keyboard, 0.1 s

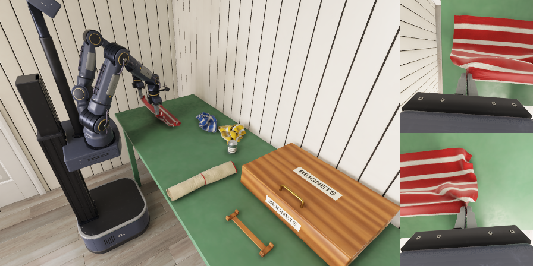R -285 659 1262, 2 100 1, 53 0 -85, 3. L -451 661 1529, 2 100 1, 53 0 -85, 3. Base. Camera 794, 0 55 84, 100 1 0

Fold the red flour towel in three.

R> f1 s1 L> a1 f1 s1
